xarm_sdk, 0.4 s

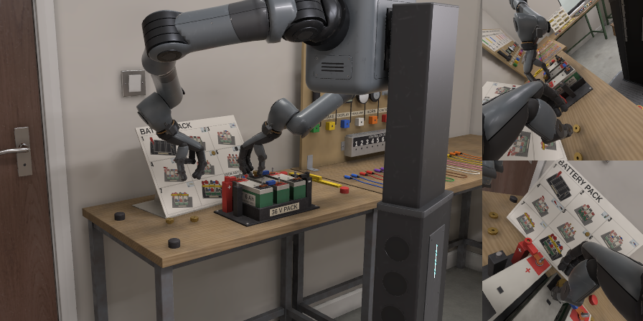R 463 -113 122, -1 -1 -100, 100 4 -1, 35, tips 17 21 124, 26 73 125, 6 73 125, -15 73 121. L 490 149 156, 0 0 -100, 27 96 0, 25, tips 16 -26 124, 25 -68 124, 6 -67 124, -13 -40 67. Base. Camera -564 1269 538, 60 -77 -22, -79 -61 0
right.set_servo_cartesian([462.8, -112.6, 122.2, -179.7, 0.4, 92.6])
right.set_gripper_position(310)
right.move_thumb(16.9, 21.2, 123.6)
right.move_index(25.9, 72.7, 124.8)
right.move_middle(5.6, 72.6, 124.9)
right.move_ring(-14.9, 73.3, 120.8)
left.set_servo_cartesian([489.9, 149.1, 155.9, -179.9, 0.1, 164.3])
left.set_gripper_position(224)
left.move_thumb(16.4, -25.5, 123.8)
left.move_index(25.4, -67.5, 124.3)
left.move_middle(5.6, -67.2, 124.4)
left.move_ring(-13.1, -40.3, 66.7)
base.move(0.0, 0.0, 0.0)

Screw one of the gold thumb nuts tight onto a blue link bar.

right.set_servo_cartesian([454.3, -123.7, 122.6, -179.6, 0.1, 118.5])
right.set_gripper_position(313)
right.move_thumb(16.5, 20.7, 123.6)
right.move_index(25.5, 71.7, 124.0)
right.move_middle(5.6, 72.2, 124.5)
right.move_ring(-14.9, 73.5, 120.8)
left.set_servo_cartesian([490.2, 146.0, 156.4, -180.0, 0.1, 164.3])
left.set_gripper_position(225)
left.move_thumb(17.1, -25.0, 123.5)
left.move_index(25.7, -67.6, 124.3)
left.move_middle(5.6, -67.1, 124.4)
left.move_ring(-13.1, -40.3, 66.8)
base.move(0.1, 0.0, 0.1)
